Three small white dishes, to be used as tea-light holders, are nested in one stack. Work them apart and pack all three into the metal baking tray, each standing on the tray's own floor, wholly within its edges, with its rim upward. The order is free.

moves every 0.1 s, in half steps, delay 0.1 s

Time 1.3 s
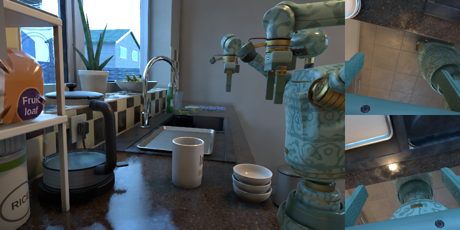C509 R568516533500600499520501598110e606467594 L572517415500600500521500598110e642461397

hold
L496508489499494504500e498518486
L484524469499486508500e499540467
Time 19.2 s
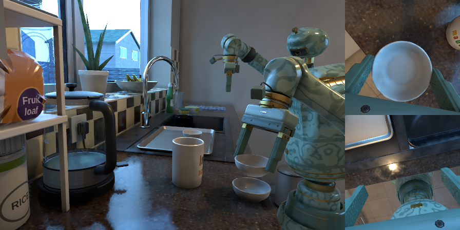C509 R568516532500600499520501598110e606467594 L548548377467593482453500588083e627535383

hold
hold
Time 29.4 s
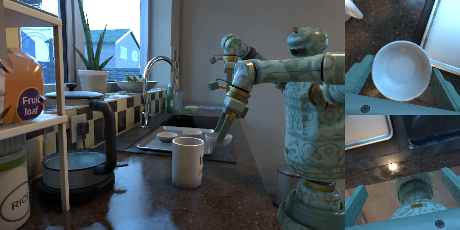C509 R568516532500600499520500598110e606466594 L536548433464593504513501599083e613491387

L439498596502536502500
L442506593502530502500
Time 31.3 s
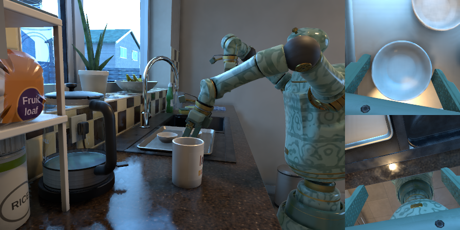C509 R568516533500600499520501598110e606467594 L517562465467593517545500589107e585484411

hold
L502488498
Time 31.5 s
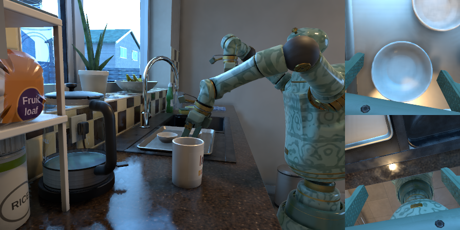C509 R568516533500600499520501598110e606467594 L517563465467593517545500589110e585484411

L504468499
L506444499
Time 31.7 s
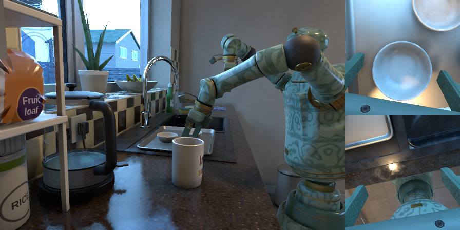C509 R568516533500600499520501598110e606467594 L517561465467593517545500589110e585484411

L513426496
L522420491
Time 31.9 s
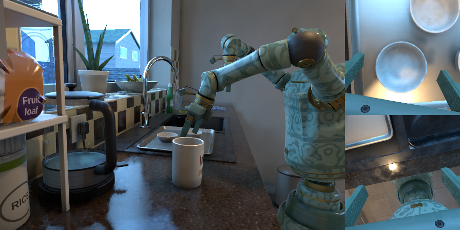C509 R568516533500600499520501598110e606467594 L518554465467593517545500589110e587481410

L528428486
L528442486e532490474
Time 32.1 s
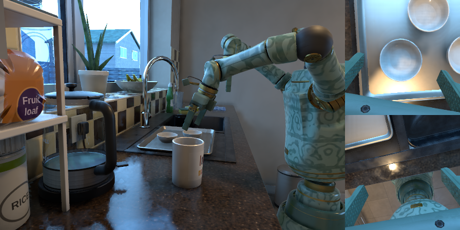C509 R568516533500600499520501598110e606467594 L520545464466593517545500589110e591478408

L524454487
L518470490
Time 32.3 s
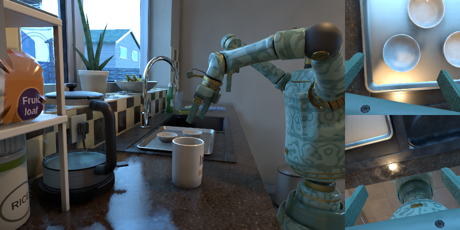C509 R568516532500600499520501598110e606467594 L523539462466593517545500589110e595477405

L508486497
hold
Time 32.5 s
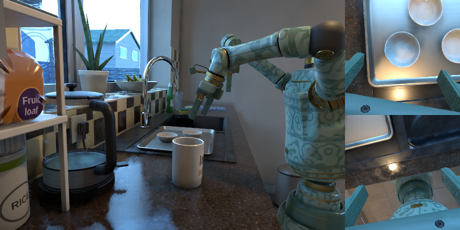C509 R568516532500600499520501598110e606467594 L525537461466593517545500589110e597476404

hold
hold
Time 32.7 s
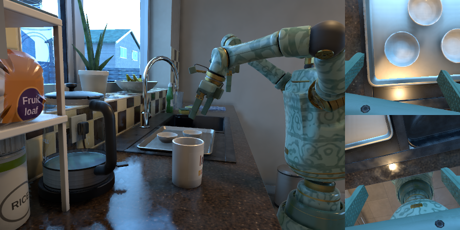C509 R568516533500600499520501598110e606467594 L525536461467593517545500589110e597476404

hold
hold
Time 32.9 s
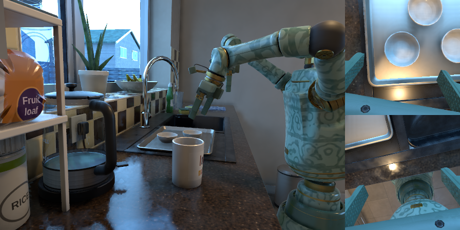C509 R568516533500600499520501598110e606467594 L525536461467593517545500589110e597476404

hold
hold
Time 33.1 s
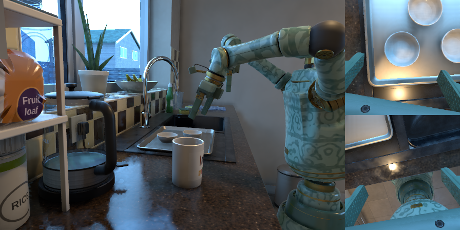C509 R568516533500600499520501598110e606467594 L525536461467593517545500589110e597476404

hold
hold
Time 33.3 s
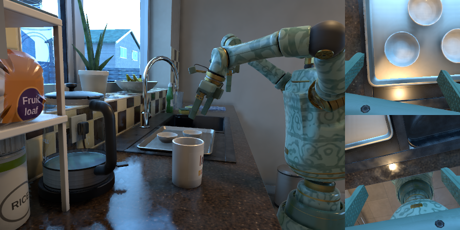C509 R568516533500600499520501598110e606467594 L525536461467593517545500589110e597476404

done
